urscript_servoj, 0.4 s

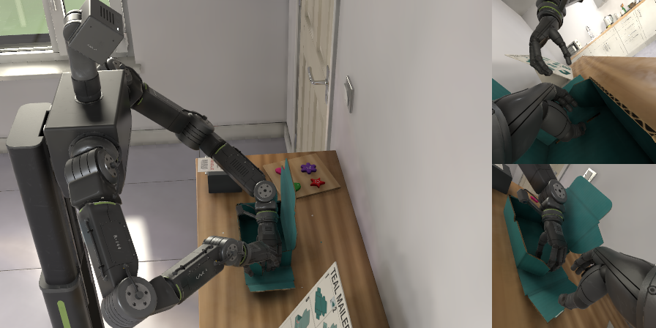R joints 23 60 -55 118 34 -34 25, 452 -171 103, 17 12 -98, 78 59 21, 46, tips 13 10 104, 17 69 105, 4 69 105, -10 69 102, -23 71 92. L joints 45 13 -75 59 114 -42 -78, 470 -83 19, -8 -37 -93, -6 93 -37, 32, tips 14 -23 103, 18 -67 105, 3 -66 105, -11 -67 102, -23 -69 92. Torso joints 893. Base. Camera 364 -1424 1397, 4 80 -60, 100 -6 -2
servoj([0.4043, 1.0475, -0.9522, 2.0550, 0.5862, -0.5966, 0.4307]) # right
rq_move(109) # right
set_thumb([0.013, 0.010, 0.104]) # right
set_index([0.017, 0.069, 0.105]) # right
set_middle([0.004, 0.069, 0.105]) # right
set_ring([-0.010, 0.069, 0.102]) # right
set_little([-0.023, 0.071, 0.092]) # right
servoj([0.7778, 0.2337, -1.3049, 1.0342, 1.9957, -0.7317, -1.3651]) # left
rq_move(155) # left
set_thumb([0.014, -0.023, 0.103]) # left
set_index([0.018, -0.067, 0.105]) # left
set_middle([0.003, -0.066, 0.105]) # left
set_ring([-0.011, -0.067, 0.102]) # left
set_little([-0.023, -0.069, 0.092]) # left
set_torso([0.893])
set_base([0.000, 0.000, 0.0000])

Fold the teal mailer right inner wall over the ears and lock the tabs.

servoj([0.4106, 1.0455, -0.9560, 2.0507, 0.5962, -0.5952, 0.4247]) # right
rq_move(108) # right
set_little([-0.023, 0.072, 0.092]) # right
servoj([0.7749, 0.2321, -1.3022, 1.0252, 1.9981, -0.7356, -1.3746]) # left
rq_move(82) # left
set_thumb([0.012, 0.000, 0.104]) # left
set_index([0.018, -0.070, 0.105]) # left
set_little([-0.023, -0.068, 0.092]) # left
set_base([0.000, 0.000, 0.0003])
